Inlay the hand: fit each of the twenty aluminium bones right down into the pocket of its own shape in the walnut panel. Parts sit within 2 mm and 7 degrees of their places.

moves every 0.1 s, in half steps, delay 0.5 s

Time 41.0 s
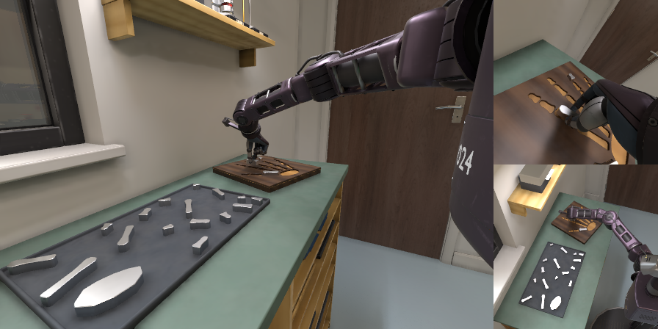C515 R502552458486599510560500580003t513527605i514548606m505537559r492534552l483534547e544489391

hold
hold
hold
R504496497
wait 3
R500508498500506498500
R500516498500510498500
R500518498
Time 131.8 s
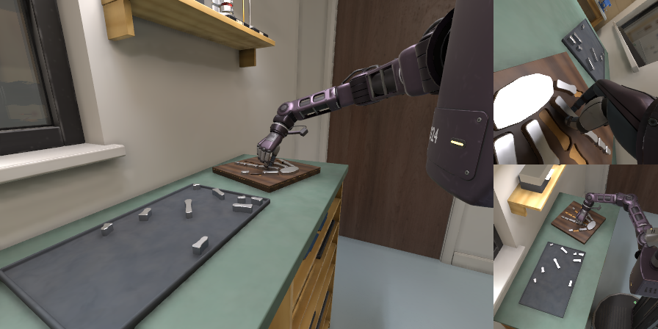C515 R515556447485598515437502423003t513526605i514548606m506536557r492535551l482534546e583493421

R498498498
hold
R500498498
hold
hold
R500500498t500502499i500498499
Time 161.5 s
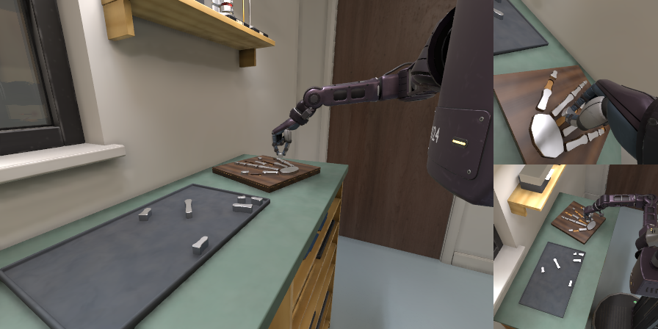C515 R526543445500600500408500539001t514530605i514549606m505537558r492535552l482534547e610492415

B494473524
B497486512
B497492508
B493485515
B487471528
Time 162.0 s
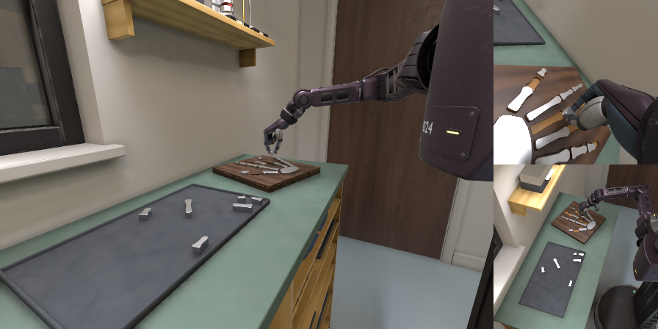C515 R519544457500600500404500526001t514530605i514549606m505537558r492535552l482534547e607492438

B482458539
B480452544
B480453543
B482458539
B486468530
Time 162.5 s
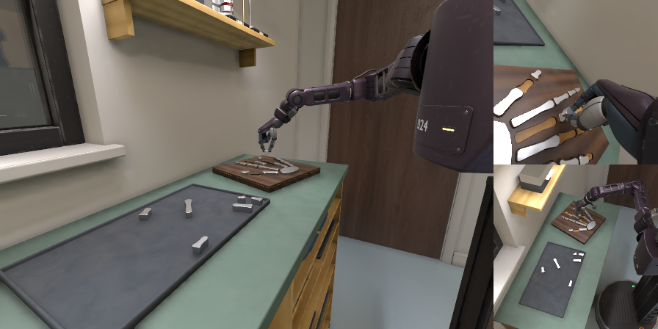C515 R515543460500600501402500520001t514530605i514549606m505537558r492535552l482534547e604492448

B492482517
hold
R496496493
hold
hold
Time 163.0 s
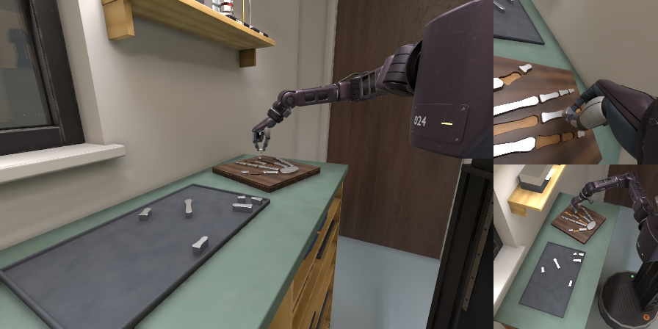C515 R510544469500600500400500506001t514530605i514549606m505537558r492535552l482534547e599492469

hold
hold
hold
hold
R505502503500498500500
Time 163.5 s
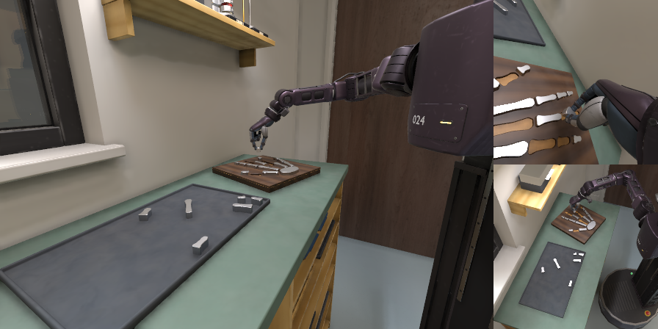C515 R508543470500600500400500503001t514530605i514549606m505537558r492535552l482534547e598492473

R511504512500494500500
R523508524500486500500
R534510536500478500500
R549512549500472500500
R559512555500468500500
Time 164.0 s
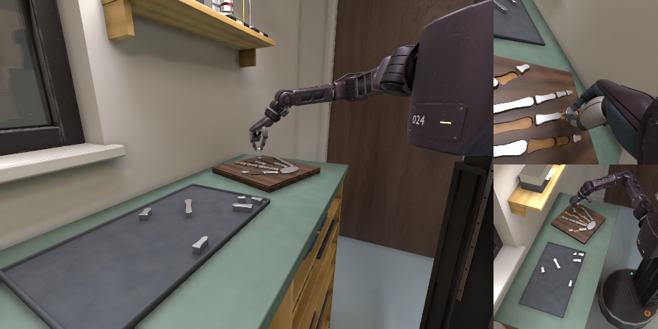C515 R508543470500600500400500503001t514530605i514549606m505537558r492535552l482534547e598492473

R555518550500468500500
R545528538502474500500t499504499i500496499
R532528524502482500500
R519520514502490500500
R509508504500494500500
